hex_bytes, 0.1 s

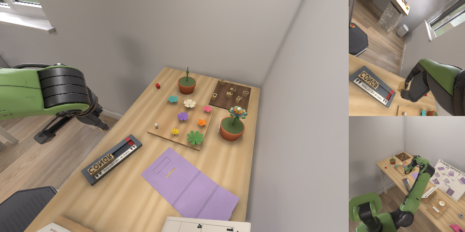R -217 373 310, 27 95 17, -73 8 68, 11, tips 15 29 124, 15 66 125, 6 44 65, -10 42 57. Base. Camera 565, 0 74 67, 100 1 0

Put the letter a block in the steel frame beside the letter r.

81B8078478077FB7EFFFF800800800800800800800800800800800800800800800
